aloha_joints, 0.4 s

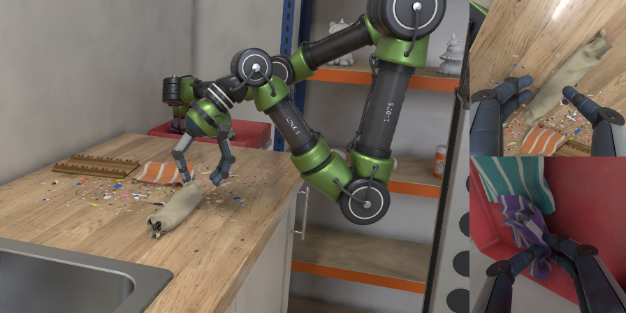R joints 1 54 28 -70 -78 -80, 776 -403 906, 14 -47 -87, -6 87 -49, 0, tips 0 -13 145, 12 2 146, -12 2 147. L joints 19 1 142 -10 -99 -167, 429 351 1002, 10 0 -99, 81 58 8, 42, tips 0 30 145, 12 -29 147, -12 -29 147. Torso joints 602. Base. Camera 76 1323 1330, 27 -92 -27, -95 -29 5
[0.324, 0.015, 2.477, -0.166, -1.722, -2.911, 0.33, 0.000, 0.030, 0.145, 0.012, -0.029, 0.147, -0.012, -0.029, 0.147, 0.022, 0.936, 0.497, -1.230, -1.357, -1.397, 0.00, 0.000, -0.013, 0.145, 0.012, 0.002, 0.146, -0.012, 0.002, 0.147, 0.602, 0.000, 0.000, 0.000]

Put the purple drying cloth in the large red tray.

[0.323, 0.015, 2.478, -0.166, -1.722, -2.911, 0.33, 0.000, 0.030, 0.145, 0.012, -0.029, 0.147, -0.012, -0.029, 0.147, 0.054, 0.912, 0.574, -1.143, -1.336, -1.477, 0.00, 0.000, -0.007, 0.143, 0.012, -0.001, 0.144, -0.012, -0.004, 0.145, 0.602, 0.000, 0.000, 0.000]
